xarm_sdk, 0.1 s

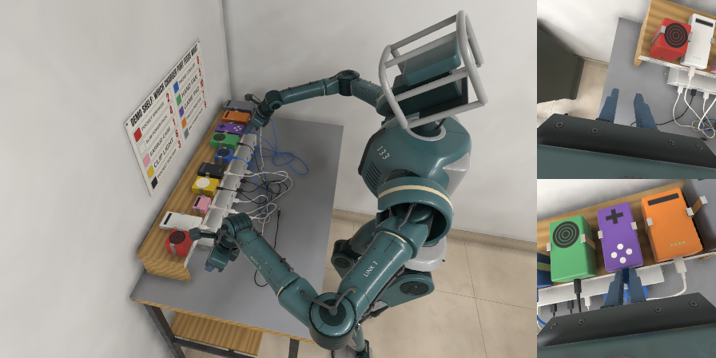R 629 -369 140, 58 -2 -82, -1 -100 1, 11. L 534 322 203, 43 0 -90, 0 -100 0, 28. Base. Camera 250 793 1060, 17 -69 -71, -97 -23 -1
right.set_servo_cartesian([629.5, -368.6, 140.3, 179.0, -35.3, 0.3])
right.set_gripper_position(88)
left.set_servo_cartesian([534.0, 321.7, 203.3, 179.9, -25.4, 0.3])
left.set_gripper_position(216)
base.move(0.0, 0.0, 0.0)

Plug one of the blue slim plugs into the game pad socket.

right.set_servo_cartesian([629.4, -368.7, 140.3, 179.0, -35.4, 0.3])
right.set_gripper_position(0)
left.set_servo_cartesian([533.8, 322.0, 203.4, 179.9, -25.4, 0.3])
base.move(-0.3, 0.0, 0.0)
